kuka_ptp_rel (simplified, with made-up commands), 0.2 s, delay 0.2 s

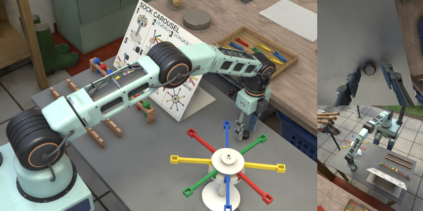R joints 4 74 -2 45 2 61 -98, 703 -51 34, -1 0 -100, 100 4 -1, 51. Torso joints 393. Base. Camera -121 -688 1152, 41 57 -71, 82 -58 0

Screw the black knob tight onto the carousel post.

PTP_REL {A1 0.00, A2 0.05, A3 0.01, A4 0.10, A5 0.00, A6 -0.14, A7 0.00}
